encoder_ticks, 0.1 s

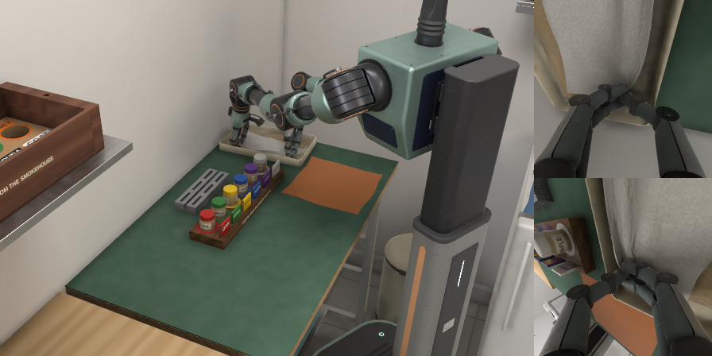R joints 45 -13 38 25 -97 72, 547 11 31, -31 50 -81, 37 -72 -59, 0, tips 0 -4 142, 12 6 145, -12 4 144. L joints 52 -11 32 -4 -69 -52, 709 104 32, 26 -9 -96, -46 86 -21, 0, tips 0 4 142, 12 -5 145, -12 -6 145. Torso joints 757. Base. Camera -873 1196 1106, 67 -52 -54, -60 -80 2
2558,1902,2481,2327,941,2872,0,0,-4,142,12,6,145,-12,4,144,2645,1925,2407,2005,1267,1456,0,0,4,142,12,-5,145,-12,-6,145,757,0,0,2048

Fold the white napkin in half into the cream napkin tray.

2559,1902,2481,2327,940,2872,0,0,11,133,12,-8,138,-12,-5,139,2646,1925,2406,2005,1267,1457,0,0,-11,133,12,8,139,-12,8,138,757,0,0,2048
